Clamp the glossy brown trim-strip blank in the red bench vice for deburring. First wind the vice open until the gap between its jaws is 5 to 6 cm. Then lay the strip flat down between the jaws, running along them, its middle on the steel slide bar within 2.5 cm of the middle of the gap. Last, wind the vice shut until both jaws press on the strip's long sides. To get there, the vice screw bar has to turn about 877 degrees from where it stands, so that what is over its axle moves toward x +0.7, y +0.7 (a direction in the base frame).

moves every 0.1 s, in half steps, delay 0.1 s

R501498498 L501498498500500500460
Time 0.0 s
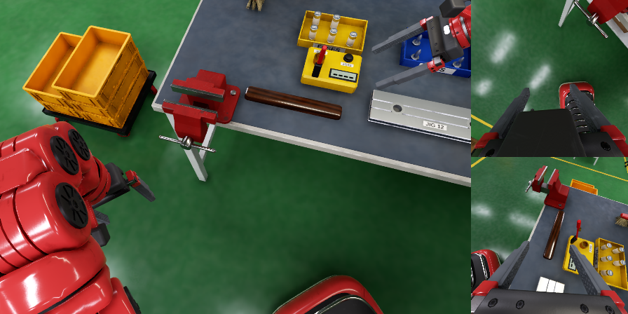C567 R570633356432573509506494600080e628606309 L444634280500600500588500548080e466572236

R501498498 L501508511507502501460
L502520530520506504460
L501528540526508506460
L501524534525508505460
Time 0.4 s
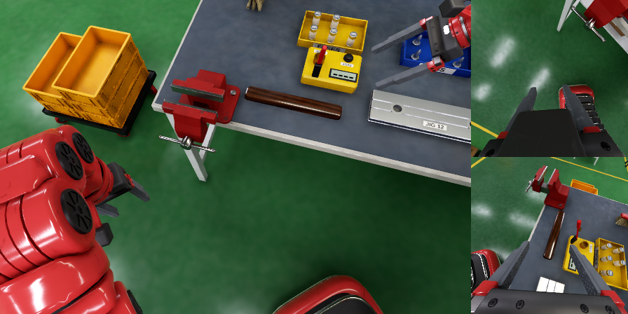C567 R570633356432573508506494600080e628606309 L444637283499600506589498546044e466574235

L502518530522506505463
L501514527519506505500
Re500500503 L503516525517506504500e505536491
Re500500503 L501516527517506504500e507548498
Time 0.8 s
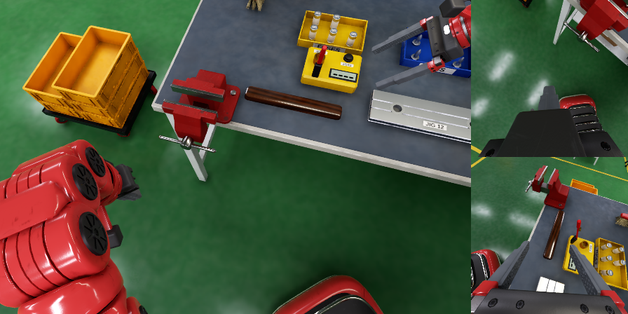C567 R571633356432573509506494600080e628606309 L444640288496598518590495542000e467581232

L502512533519508505500e517568511
L500512528519506505500e528586526
L502518533522506505500e545600540
L502528533525506505500e556602546
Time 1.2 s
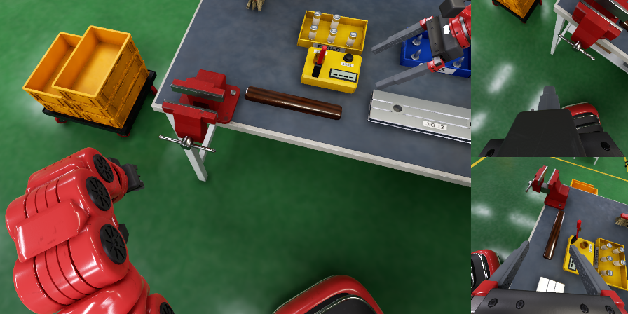C567 R570633356432573509506494600080e627606309 L444643294495595529592493537000e470591232

L501534540526506506500e560592544
L503534541526506509500e556576536
L504538552532510511500e559582533
L503546572544512516500e561602532
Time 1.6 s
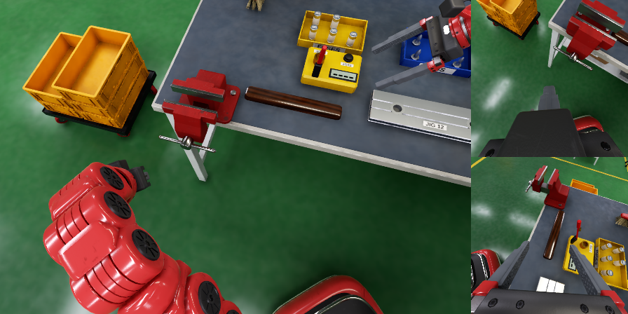C567 R570633356432573508506494600080e627606309 L445649302493588547594491531000e482611240

L500556588556514520500e563628524
L501564594559514525500e559638510
L499558590560512528500
L501548578552510525500
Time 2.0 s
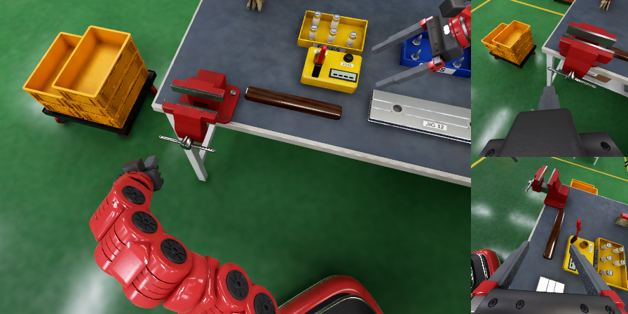C567 R570633356432573508506494600080e627606309 L445660318489567573598494520000e491632243

L502532561543508520500
L501522542533504514500
R500498497 L500510528524502509500
L499504514
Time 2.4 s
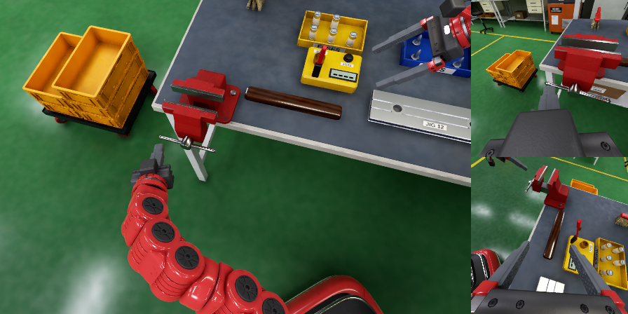C567 R571633356432573509506494600080e628606309 L445665327486549586599500516000e494643240

hold
R500496497
hold
L501496498
L504494508
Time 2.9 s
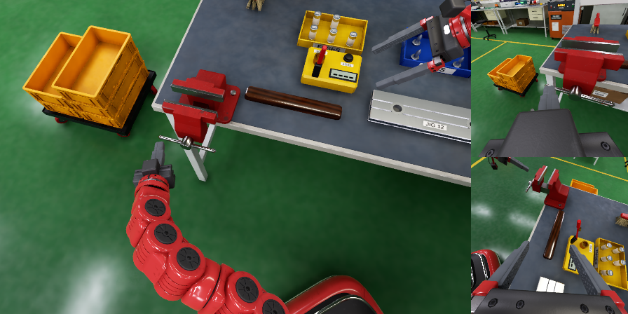C567 R571633356432573509506494600080e628606309 L445666328486547587599500516000e494644240

L511488527
L516488547
L514492558
L504510555
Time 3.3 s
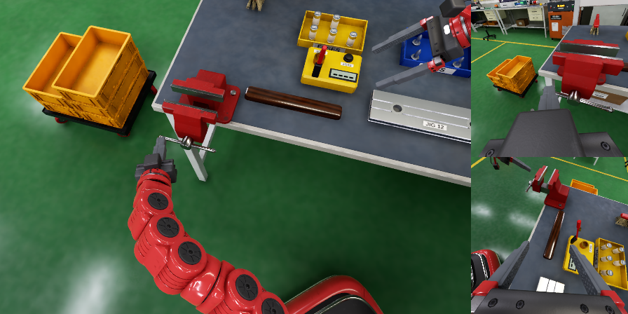C567 R570633356432573509506494600080e627606309 L446664334486547587599500516000e493641242

R500498497 L484532541
L472568521
L476606504
L505630488e477544478
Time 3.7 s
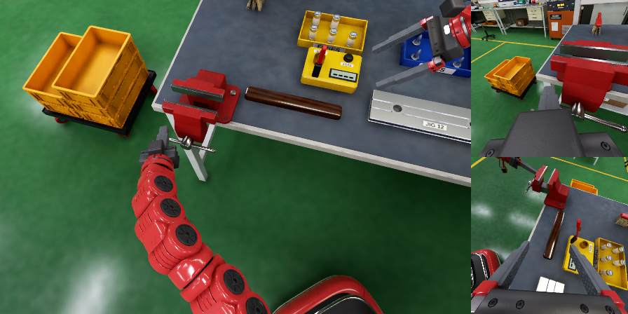C567 R571633356432573509506494600080e627606309 L445669341486547587599500515000e486640242

L544626474e525560479
L576608467
L588568466497500500500
L588522474
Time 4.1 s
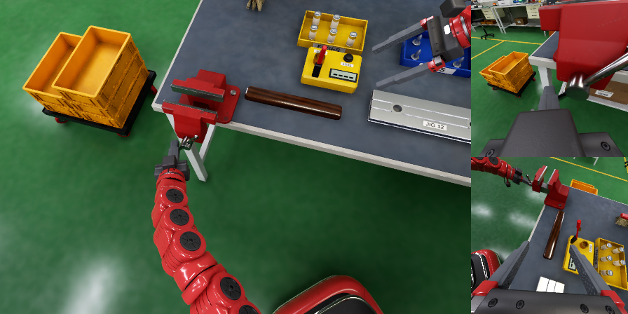C567 R570633356432573509506494600080e627606309 L450690339486546587599500516000e488650238

L586500474
L589490477
L590462478
L590436478
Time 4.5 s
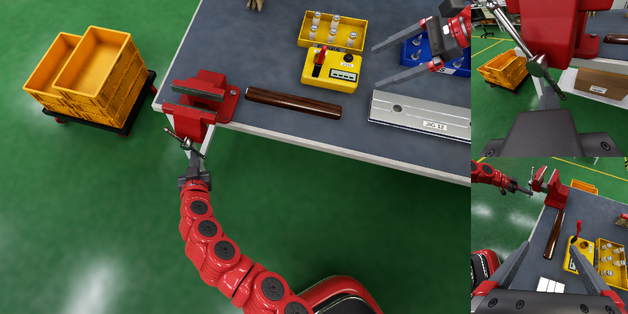C567 R570633356432573508506494600080e627606309 L463692333485546587599500516000e511655241

L572402482e588452518
L542372490498502499500e544458518
L498358506e479472522
L441354521e412472526
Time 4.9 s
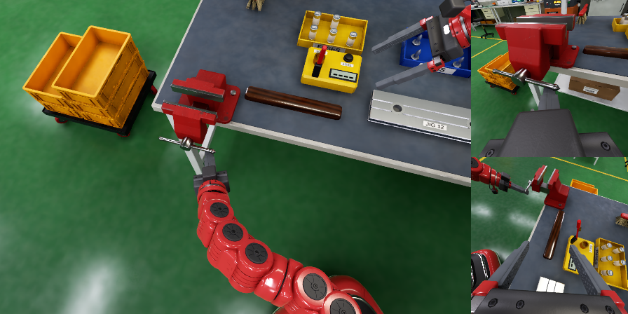C567 R571633356432573508506494600080e627606309 L475676329485548586599501517000e526647244

L401382535e361468521
L372432540504502501500e332472507
R500498497e499500502 L363492535e328488486
Re504498501 L372554527e348512474
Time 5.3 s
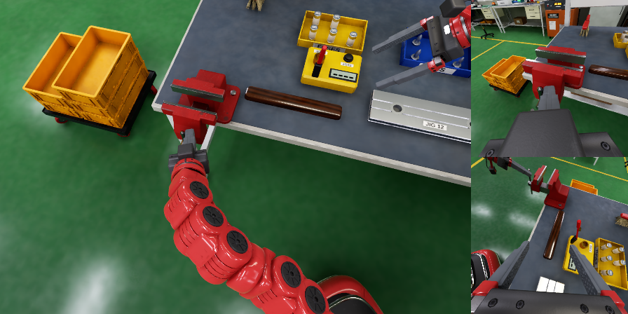C567 R571633356432573509506494600080e627606309 L462659335487548586599500515000e508643247

L393600514e383532469
R498498499 L434636498
R497498497 L482648478
R498498496 L542640462
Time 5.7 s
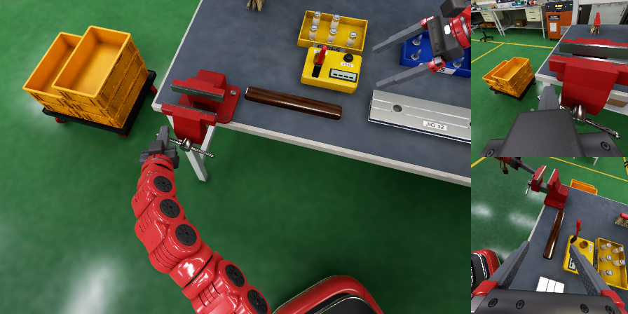C567 R571633357432573509506494600080e628606309 L444676342488546588599500514000e485648242

L589612451
L622570445
R503496497 L638518455e656558483
L636462464
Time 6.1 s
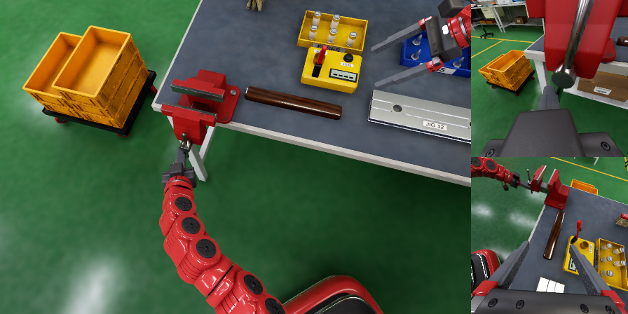C567 R570633356432573508506494600080e627606309 L455692335486546588599500516000e500660239

R504498498 L621416470
R504498498 L581376484
R504498498 L533354498
L477356515
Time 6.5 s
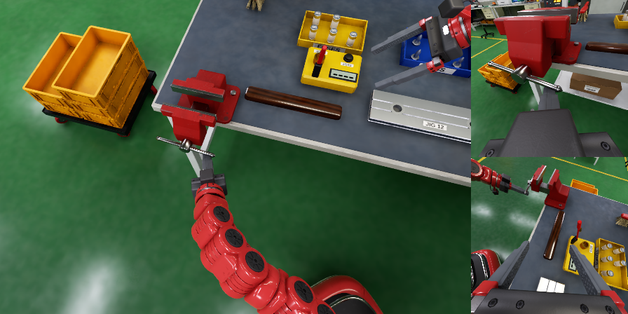C567 R570633356432573508506494600080e628606309 L474678328485547587599501517000e522658240

R501500498500500500490 L425370529
R492516501500502503500 L384412534
R482538506501506506500e471538492 L360462535
R471566510501510508500e444566483 L365518532
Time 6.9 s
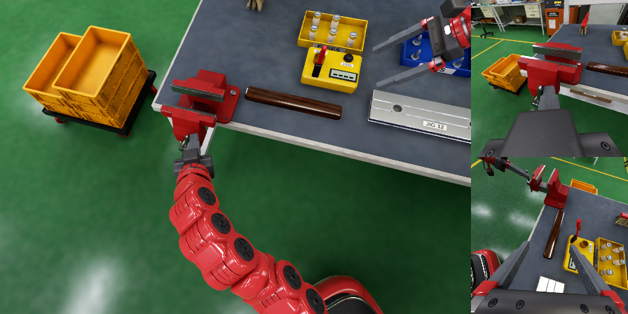C567 R571633356432573509506494600079e627607309 L464661333486549586599500516000e509648246

R464588512498514512500e426590480 L377578521
R457604514497516513500e421604482 L415626503e417538469
R456612516496516512500e433604481 L462652487e468564469
R458612517498516512500 L522646466
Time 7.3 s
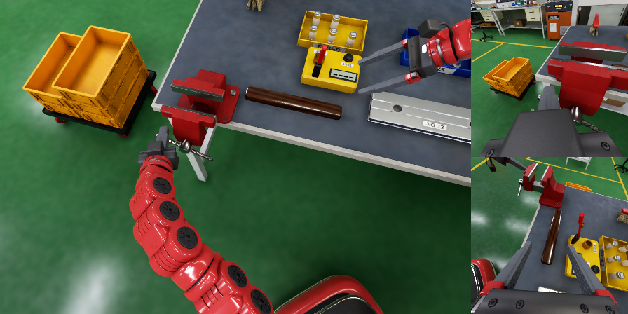C567 R564649360427567514515496599070e614625305 L444673340488546588599500513000e485648242

R459608516498516512500 L574624454
R463594514498514512500 L602586451
R471576510500512510500 L605542457
R481556510499510507500 L586508474
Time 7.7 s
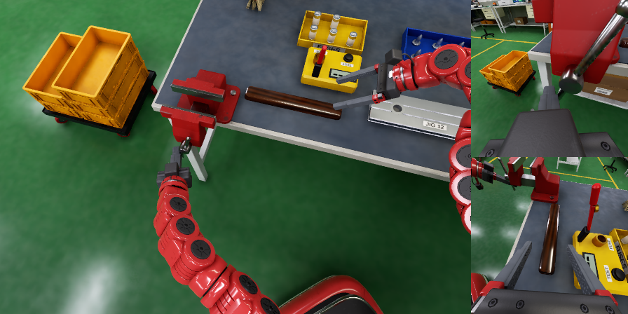C567 R557668363424563519523499597070e609638301 L454692333486546588599500516000e501662237

R488540508501508506500 L565498484498500499500
R495518506 L541496495
R500506503 L526498500
hold
